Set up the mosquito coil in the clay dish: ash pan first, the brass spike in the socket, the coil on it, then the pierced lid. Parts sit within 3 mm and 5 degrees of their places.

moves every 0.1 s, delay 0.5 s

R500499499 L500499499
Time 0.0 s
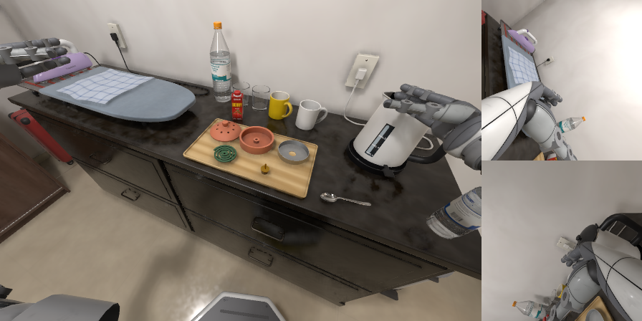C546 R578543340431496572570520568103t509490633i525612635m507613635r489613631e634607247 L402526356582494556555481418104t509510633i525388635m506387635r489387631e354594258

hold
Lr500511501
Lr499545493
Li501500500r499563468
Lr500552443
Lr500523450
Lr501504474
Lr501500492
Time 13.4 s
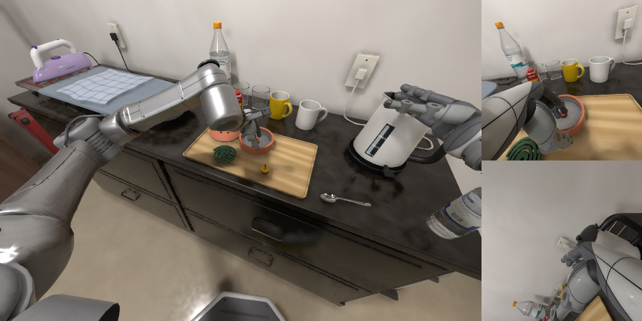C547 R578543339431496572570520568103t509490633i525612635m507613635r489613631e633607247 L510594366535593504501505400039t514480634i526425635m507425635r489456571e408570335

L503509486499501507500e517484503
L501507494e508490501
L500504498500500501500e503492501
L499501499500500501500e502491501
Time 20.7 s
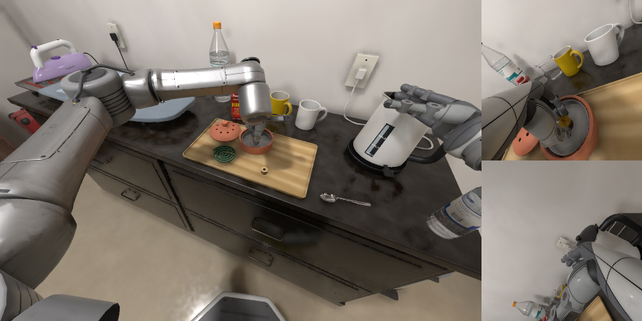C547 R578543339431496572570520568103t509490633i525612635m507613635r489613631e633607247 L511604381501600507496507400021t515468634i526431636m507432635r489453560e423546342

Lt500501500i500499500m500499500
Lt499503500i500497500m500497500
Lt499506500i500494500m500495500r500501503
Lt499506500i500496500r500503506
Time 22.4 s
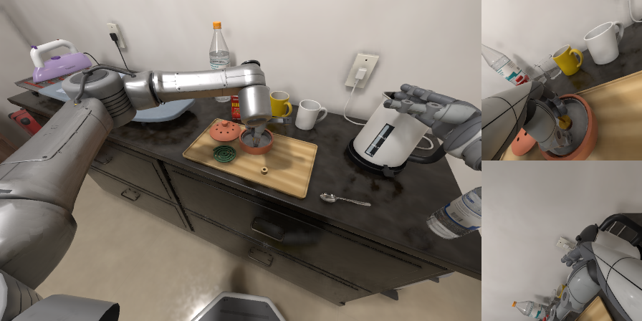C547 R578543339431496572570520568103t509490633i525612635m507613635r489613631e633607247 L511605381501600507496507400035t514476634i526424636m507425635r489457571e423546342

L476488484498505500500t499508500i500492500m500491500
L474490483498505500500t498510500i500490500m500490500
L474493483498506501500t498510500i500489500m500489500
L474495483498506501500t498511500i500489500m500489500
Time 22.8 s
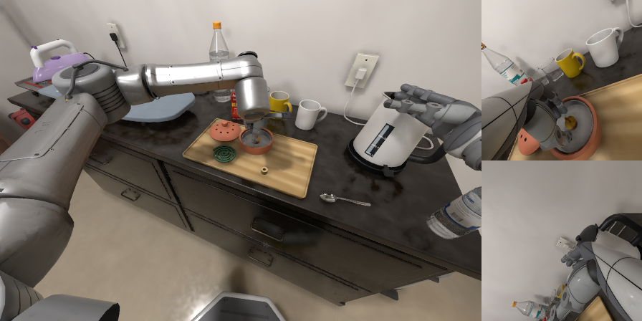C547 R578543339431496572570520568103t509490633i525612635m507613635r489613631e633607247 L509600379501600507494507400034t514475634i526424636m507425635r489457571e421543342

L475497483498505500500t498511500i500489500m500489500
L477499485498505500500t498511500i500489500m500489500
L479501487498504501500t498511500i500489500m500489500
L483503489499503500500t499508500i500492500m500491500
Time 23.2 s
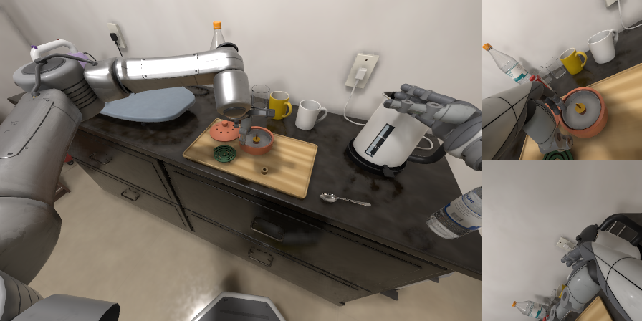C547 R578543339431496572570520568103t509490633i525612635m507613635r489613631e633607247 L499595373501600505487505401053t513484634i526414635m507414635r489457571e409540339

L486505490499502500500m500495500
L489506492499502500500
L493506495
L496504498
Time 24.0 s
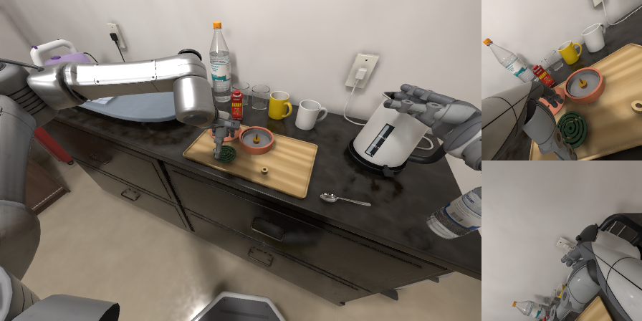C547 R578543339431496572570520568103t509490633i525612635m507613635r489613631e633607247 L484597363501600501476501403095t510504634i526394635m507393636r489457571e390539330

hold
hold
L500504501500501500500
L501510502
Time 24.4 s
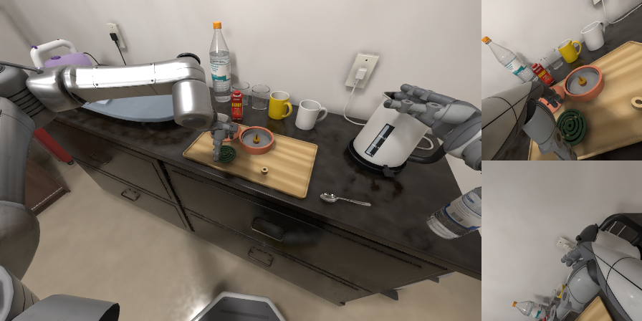C547 R578543339431496572570520568103t509490633i525612635m507613635r489613631e633607247 L483598362500600501476501403095t510504634i526394635m507393636r489457571e389540329

L502515502
L501517501i500502500m500501500
L500515500500500500500t500497500i500505500m500504500
L499510499
L499504499i500504500m500505500
Lt500498500i500505500m500505500
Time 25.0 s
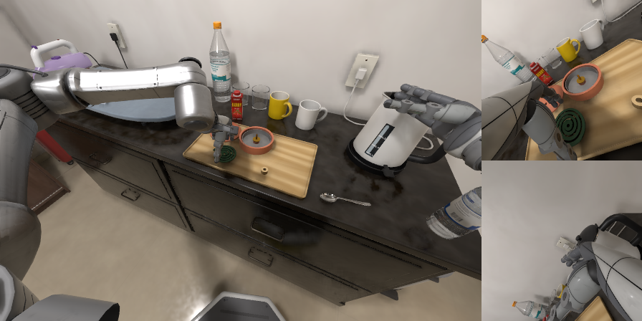C547 R578543339431496572570520568103t509490633i525612635m507613635r489613631e633607247 L484601363500600501475501403095t510504634i526394635m507393636r489457571e390541330

Lm500505500
Lt500497500i500505500m500505500
Li500505500m500505500
Li500505500m500505500
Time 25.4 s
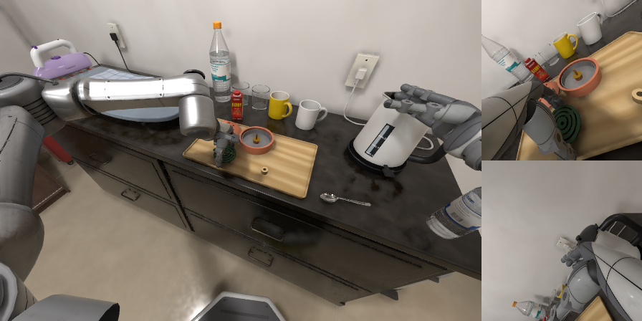C547 R578543339431496572570520568103t509490633i525612635m507613635r489613631e633607247 L484607364500600501475501403087t510502634i526399636m507398636r489457571e391545330

Lt500501500i499500500m500500499
Lt500496501i499501500m500501500
Lt500490501i500503500m500503500r500500497
Lt500486501i500505500m500505500
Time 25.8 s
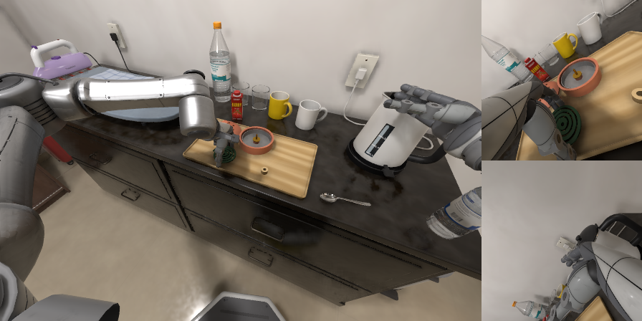C547 R578543339431496572570520568103t509490633i525612635m507613635r489613631e633607247 L484607364500600501475501403081t510501634i526404635m507403636r489457571e391545330

Lt500487501r500500497
Lt500488500i499505500m500506499r500500497
Lt500489500r500500497
L500496499t500489500r500500497
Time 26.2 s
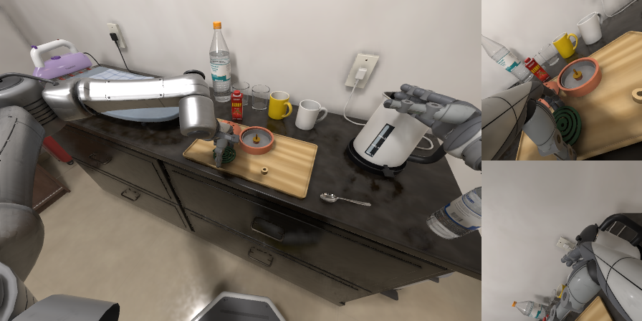C547 R578543339431496572570520568103t509490633i525612635m507613635r489613631e633607247 L484607364500600501475501403081t510502634i525406635m507404635r489457571e391545330

L500490499t500489501r500499497
L502480501t500489501r500499497
L507473504t500489501r500499497
L518473511t500489501i500505500
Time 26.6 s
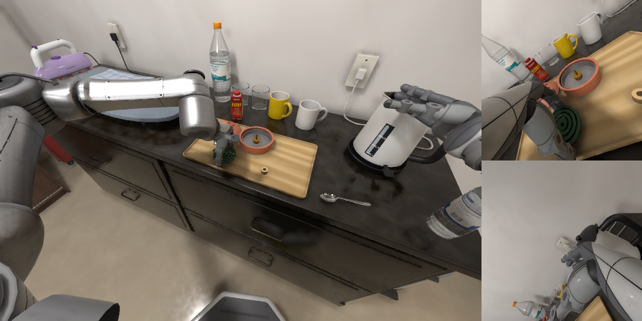C547 R578543339431496572570520568103t509490633i525612635m507613635r489613631e633607247 L484607364500600501475501403078t510500634i526406635m507405635r489456567e391545330

L530478518t499489501r500499498
L536486522t499489501
L538492523t499488501r500498499
L535497521t499488501
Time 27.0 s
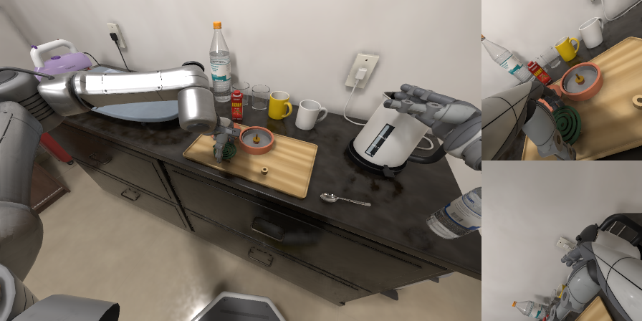C547 R578543339431496572570520568103t509490633i525612635m507613635r489613631e633607247 L485601364500600501475501403078t510500634i525406635m507405635r489455563e391542330

L531501519t499489501
L525505515t499489501
L518507511t499489501
L509507506t499489501
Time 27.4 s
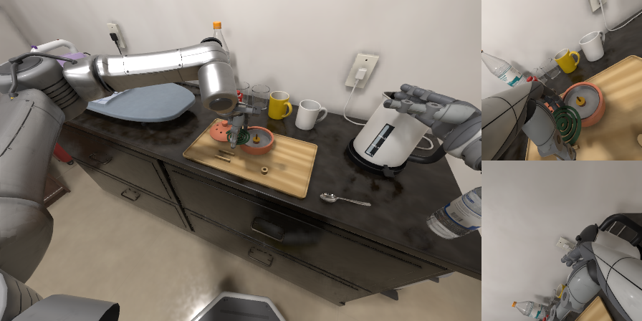C547 R578543339431497572570520568103t509490633i525612635m507613635r489613631e633607247 L498593373500600500475500403078t510500634i526407635m507405635r489454560e402539336

L503506502t499489501
Lt499489501
L499501499t499489501
Lt499489501
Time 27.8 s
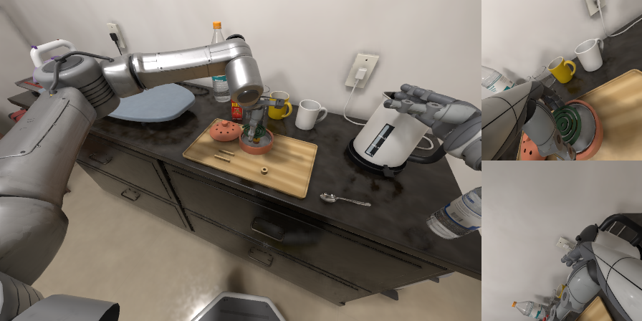C547 R578543339431496572570520568103t509490633i525612635m507613635r489613631e633607247 L511594380500600500475500403078t510500634i526407635m507405635r489453560e416540341

Lt499489500
Lt499489500
Lt499489501
Lt499489501
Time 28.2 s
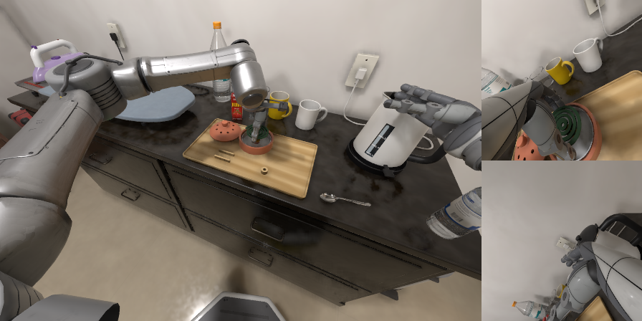C547 R578543339431496572570520568103t509490633i525612635m507613635r489613631e633607247 L513597382500600501475501403078t510500634i526407635m507405635r489453560e419542341

Lt499489501
Lt499489501
L498501499t499489501
L498503498t499489501
L498505498t499489501
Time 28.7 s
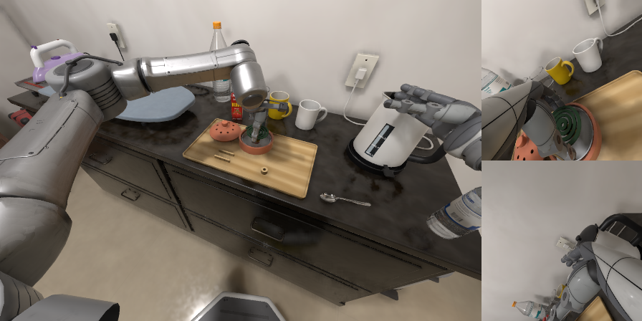C547 R578543339431496572570520568103t509490633i525612635m507613635r489613631e633607247 L513597382500600501475501403078t510500634i526407635m507405635r489453560e419542341

L499506499t499489500
L499505499t499489500
L499503499t499489500
L499502499t499489501
Lt499489501
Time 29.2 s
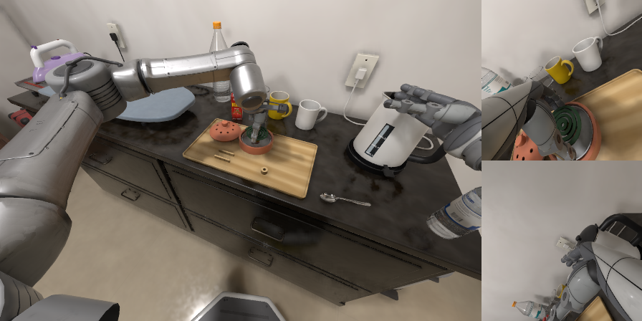C547 R578543339431496572570520568103t509490633i525612635m507613635r489613631e633607247 L512598382500600501475501403078t510500634i526407635m507405635r489453560e419542341

Lt499489501
Lt499489501m500505500
Lt499489501
Lt499489501
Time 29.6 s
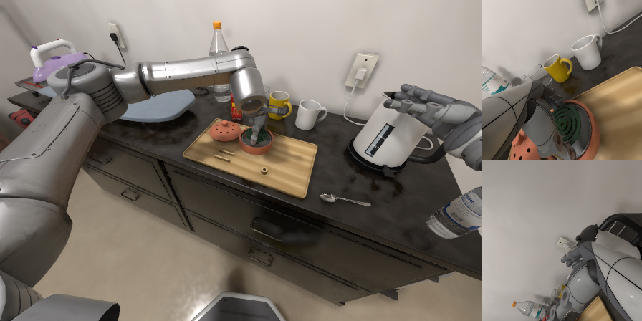C547 R578543339431496572570520568103t509490633i525612635m507613635r489613631e633607247 L512600382500600501475501403078t510500634i526407635m507405635r489453560e419543342

Lt499489501
Lt499489501
Lt499492501i499504500m500504500
Lt500497500i500501500m500501500
Lt500501500i500499500m500499500
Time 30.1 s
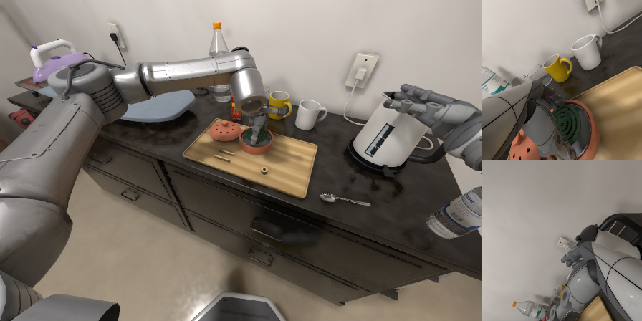C547 R578543339431496572570520568103t509490633i525612635m507613635r489613631e633607247 L512600382500600501475501403078t510500634i526407635m507405635r489453560e419543342

hold
L499500499t500501500i500499500m500499500
Lt500501500i500499500m500499500
Lt499503500i500497500m500497500
Lt499507500i500493500m500493500r500501503
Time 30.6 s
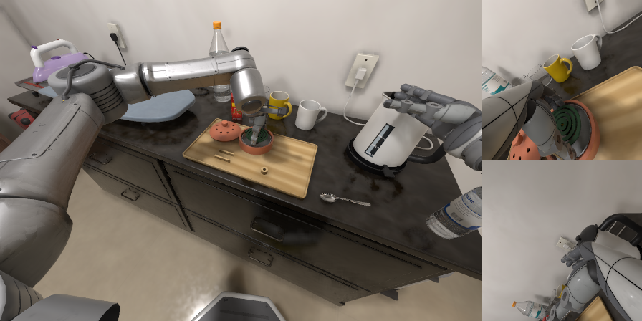C547 R578543339431496572570520568103t509490633i525612635m507613635r489613631e633607247 L512600382500600501475501403079t510501634i526406635m507404635r489453560e419543342

Lt499508499i500491500m500493500r500503506
Lt499509498i499489500m500495500r500503507
Lt498511497i500488499m500495500r500502507
L499498500t498513497i500486498
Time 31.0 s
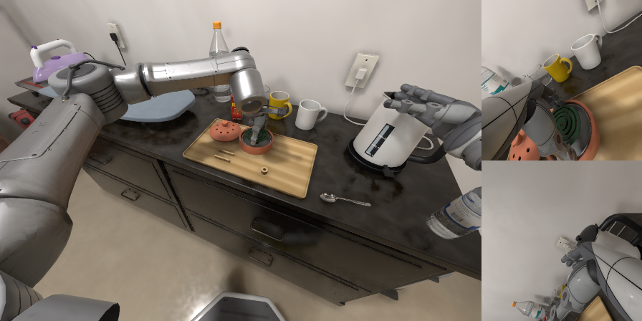C547 R578543339431496572570520568103t509490633i525612635m507613635r489613631e633607247 L512601382500600501475501403082t510501634i526405635m507403635r489453560e419543341

L498495500t499508498i500492498m500501500r500500504
L498492500499500500500t500502499i500498499m500505500
L498491500t502490500i500510500m500510500r500500501
L498492500t502488500i500512500m500511500
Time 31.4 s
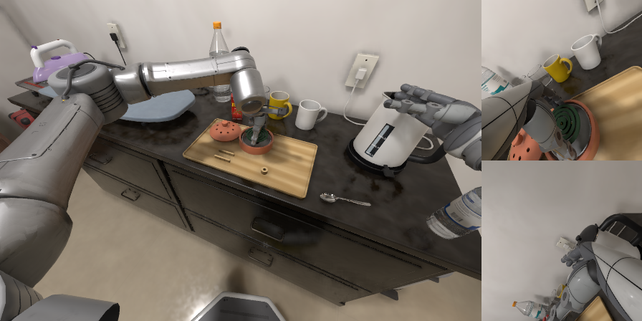C547 R578543339431496572570520568103t509490633i525612635m507613635r489613631e633607247 L512600382500600501475501403084t510500635i525403637m507397635r489456567e419543342

L498494499t502490500i500511500m500511500
L498496499t502491500i500510500m500511500
Lt502490500i500505500m500505500
L499498500t502489500i500505500m500505500
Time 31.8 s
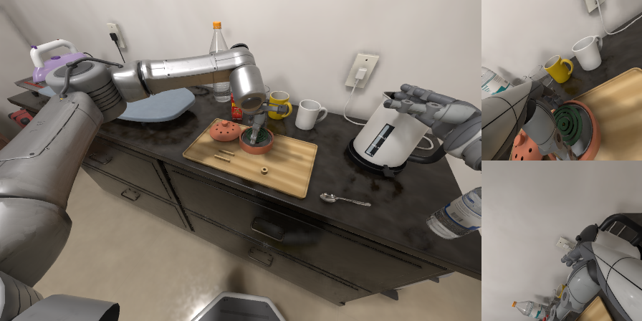C547 R578543339431496572570520568103t509490633i525612635m507613635r489613631e633607247 L512598382500600500474500403085t510502634i525400636m507402635r489456572e419542341

Lt500499500i500501500m500502500
L499498499t500497500i500505500m500505500r500500499
Lt500499500i500502500m500501500r499500500
Lt500499500i500501500r500500501
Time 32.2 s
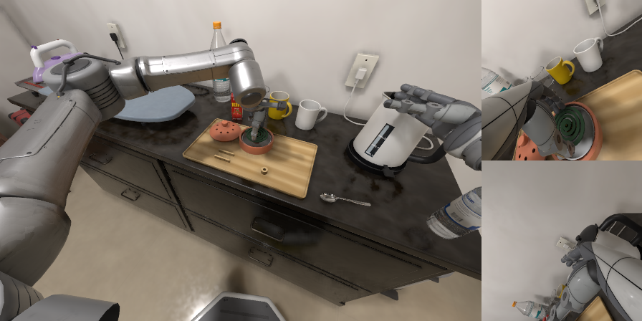C547 R578543339431496572570520568103t509490633i525612635m507613635r489613631e633607247 L512596382500600500475500403062t512491634i525413636m507414635r489457571e419541341

Lt500495500i500502500m500501500r500500499
Lt500499500i500501500m500499500r501500500
Lt500498500m500501500
L499500499m500499500r500500501
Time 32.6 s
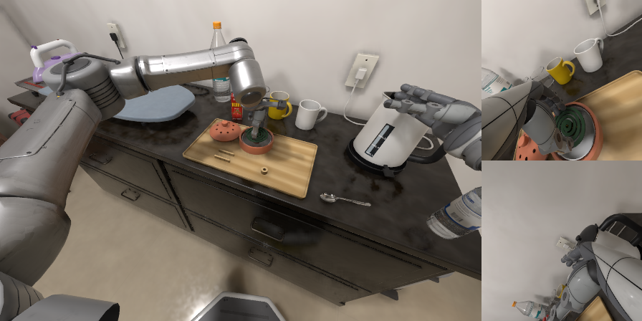C547 R578543339431496572570520568103t509490633i525612635m507613635r489613631e633607247 L512596382500600500475500403051t513485634i525417636m507418635r489457571e419541341

L499501499t500499500
L499503499
L499505499
L499507499
L499507499
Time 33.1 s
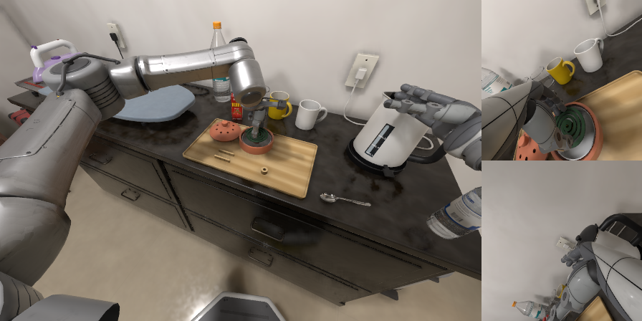C547 R578543339431496572570520568103t509490633i525612635m507613635r489613631e633607247 L512596382500600500475500403048t513482634i525418636m507418635r490457571e419541341

L499508499
L499509499i501499500
L499508499
L499506499
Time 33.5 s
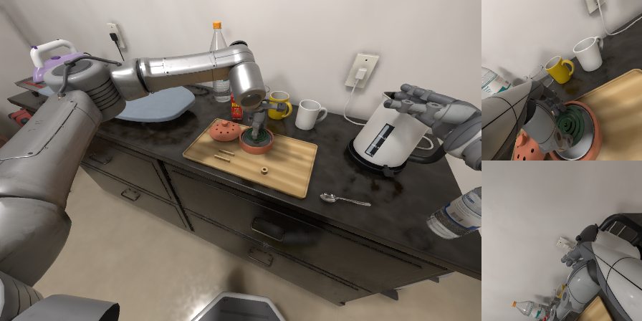C547 R578543339431496572570520568103t509490633i525612635m507613635r489613631e633607247 L512598382500600500475500403047t513481634i525418636m507417635r489457572e419542341

hold
hold
hold
hold
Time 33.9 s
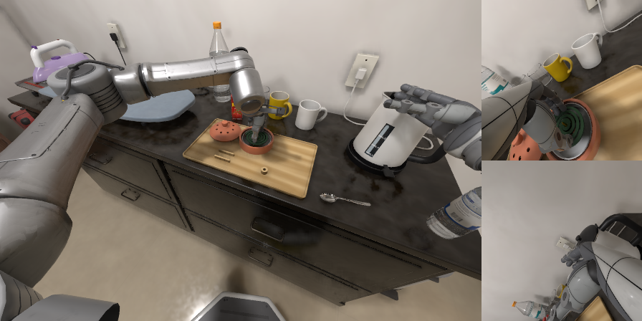C547 R578543339431496572570520568103t509490633i525612635m507613635r489613631e633607247 L512601382500600500475500403047t513481634i526418636m507417635r489457572e419544341

R499499499
hold
Li499500499
hold
Li499500500
L499497499e502503501
L497490499t500498500m500501500e499501500
L488482502500497496500t501495500i501504500m500505500e487498497
L478478505500493491500e474497493
L470482507500490487500t501496500i500504500m500505500e466500490
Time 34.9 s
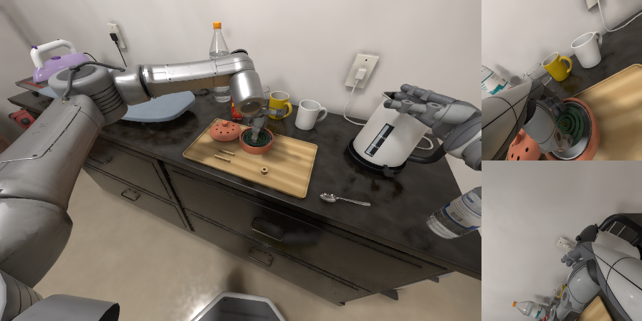C547 R578543339431496572570520568103t509490633i525612635m507613635r489613631e633607247 L512602382500600500475500403048t513481634i525417635m507417635r489457572e419544342

L466487508500488486500t500501500i499500500m500501500e462505487
L466489509500488486500t500496499i500502500m500502499r500500499
L467492509500488485500t500500501i500501500m500501500
L467494508499488485500t499500500i501500500
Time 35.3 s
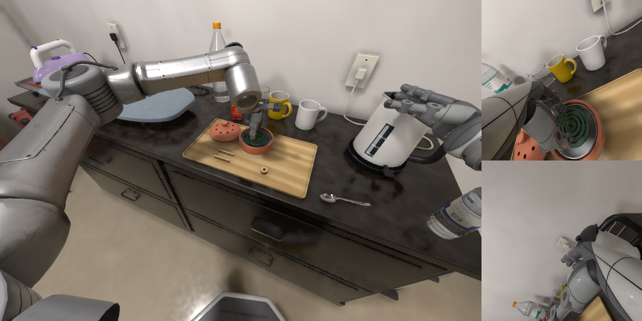C547 R578544339431496572570520568103t509490633i525612635m507613635r489613631e633607247 L509597383504600500478501402042t514478634i526419635m507420635r489457572e416544341

L467495508499489486500t500496500i500502500m500502500
L468497508500489487500t500499500i500501500m500501500r500500501
L469499509500489487500t500498500
L472501509500491489500t500501500i500501500m500499500
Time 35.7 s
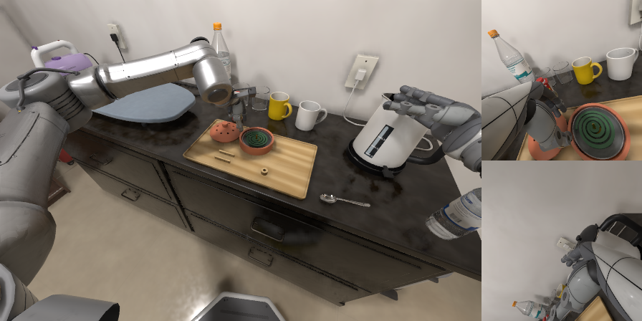C547 R578544339431497572570520568103t509490633i525612635m507613635r489613631e633608246 L496592387525597503496504400036t514475634i525422635m507424635r489457571e400546335

L477503508500494492500
L486505505500496495500
L495505503500497497500
L499504501
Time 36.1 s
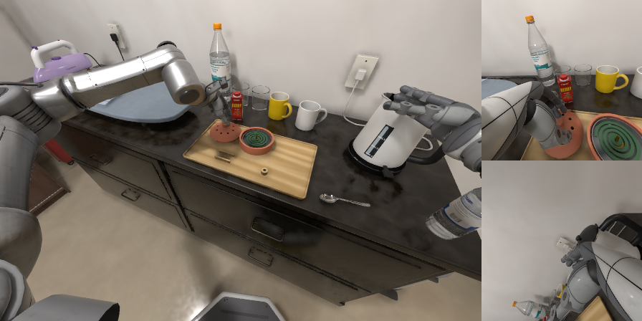C547 R578544339431496572570520568103t509490633i525612635m507613635r489613631e633608246 L482590392546589509516502401033t515474634i526423635m507425635r489457571e383550325

hold
hold
hold
hold
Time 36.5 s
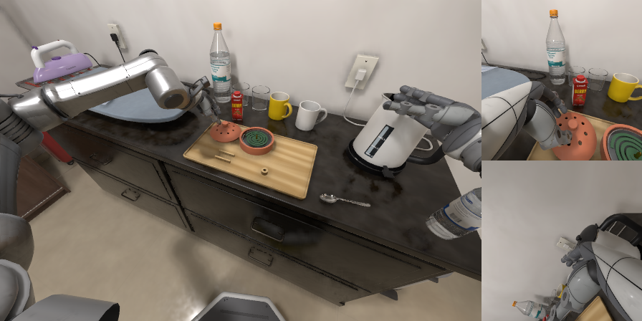C547 R578544339431497572570520568103t509490633i525612635m507613635r489613631e633608246 L475592394552584512522500402034t515474634i526424635m507424635r489457572e378552321

hold
hold
L501499499
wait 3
L504503501
L508508503
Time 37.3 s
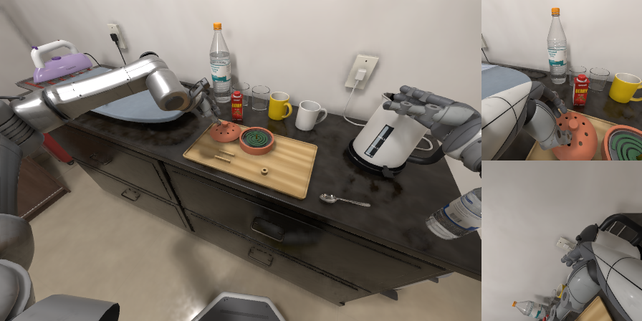C547 R578544339431497572570520568103t509490633i525612635m507613635r489613631e633608246 L475593395553584512523500403034t515474634i526424635m507424635r489457572e378553321

L511512504
L511514504501500499500t500499500i500501500m500501500
L509513502t501496500i500504500m500504500
L505509500
L502504499t501496500i500504500m500504500
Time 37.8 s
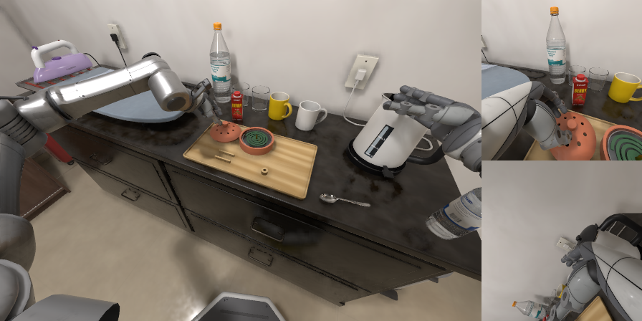C547 R578544339431497572570520568103t509490633i525612635m507613635r489613631e633608246 L478594396553584512523500403034t515474634i526424635m507424635r489457572e380554322

Lt501496500i500504500m500504500
Li500504500m500504500
Lt500497500i500504500m500504500
Lt500501500i500504500m500505500
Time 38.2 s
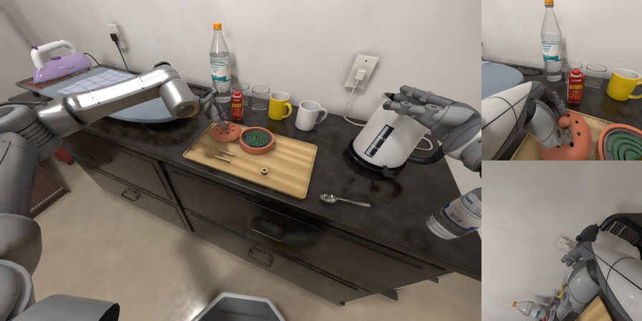C547 R578544339431497572570520568103t509490633i525612635m507613635r489613631e633608246 L482600397553584513523500403028t515471634i526427635m507427635r489457572e383558324

Li500504500m500499500
Li500505500m500499500
Li500505500
L500499499t500496499i500501499m500503499r500500499
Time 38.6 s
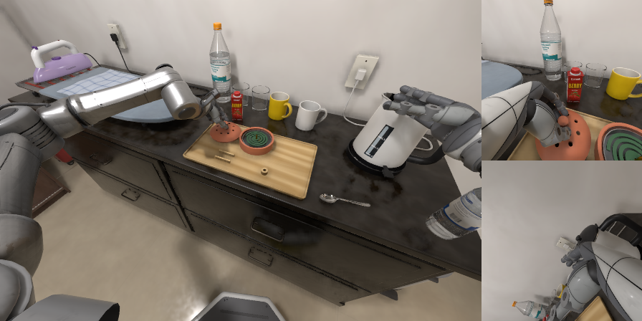C547 R578544339431497572570520568103t509490633i525612635m507613635r489613631e633608246 L482600397553584513523500403021t515468634i526432635m507431635r489457572e383558324

Lt501491498i499502498m500505498r500500497
Lt501492499i499501499m500504499
Lr500500497
L499498499t501491498i499504499m500504499r500500497
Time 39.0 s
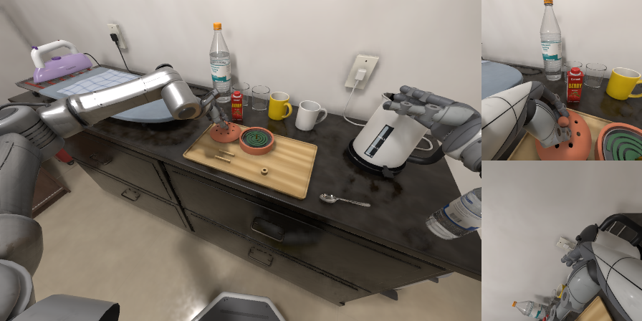C547 R578544339431497572570520568103t509490633i525612635m507613635r489613631e633608246 L482600397553584513523500403021t515470634i526436636m507431636r489457572e383558324

L499494499t501491497m500505498r500500497
L500489499t501490497i499506498m500506498r500500497
L501479498t501490498m500507498r500499497
L504471496t500491498r500499497
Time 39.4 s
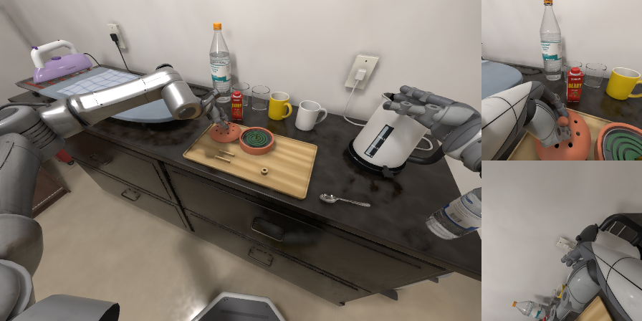C547 R578544339431496572570520568103t509490633i525612635m507613635r489613631e633608246 L482600397553584513523500403018t516468634i526435635m507432635r489456569e383558324

L516468490t501489497r500499497
L529472484t501487496m499507497
L539481480t501485496i499506498r500499498
L542491478t501486496m499508497
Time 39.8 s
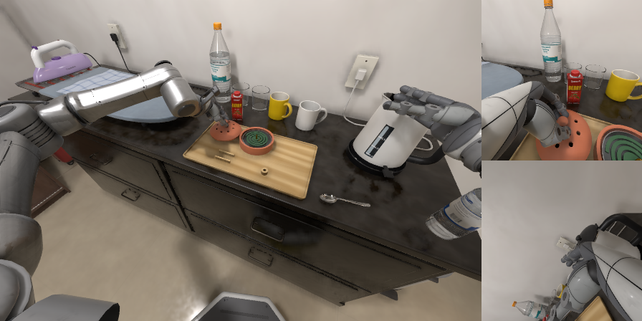C547 R578544339431497572570520568103t509490633i525612635m507613635r489613631e633608246 L482596397553584513523500403017t516467634i525436635m507433635r489456565e383556325

L540498478t501486496r500499499
L535502481t501486496r500499499
L528506484t501486496
L520508488t500486496
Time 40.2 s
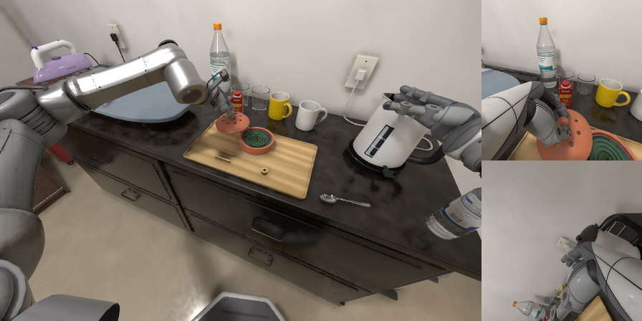C547 R578544339431496572570520568103t509490633i525612635m507613635r489613631e633608246 L493585391553584513523500403016t516467634i525436635m507433635r489455561e390551330

L511507493t500486496
L503505496t500486496
L500503498t500486496
Lt500486496
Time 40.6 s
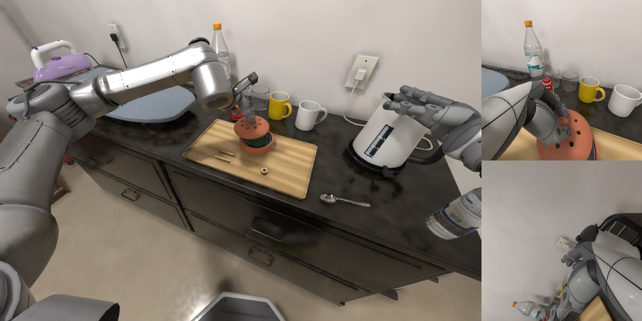C547 R578544339431496572570520568103t509490633i525612635m507613635r489613631e633608246 L507585384553584513523500403016t516467634i525437635m506433635r489454560e399551335

Lt500486496
L498499499t500486496
Lt500486496
Lt500486496
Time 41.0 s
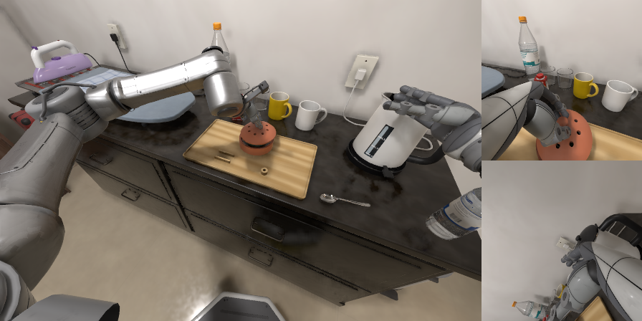C547 R578544339431496572570520568103t509490633i525612635m507613635r489613631e633608246 L512589382553584513523500403016t516467634i525437635m506433635r489454560e404553337

Lt500486496
Lt500486496
Lt500486496
Lt499486496
Lt499486496
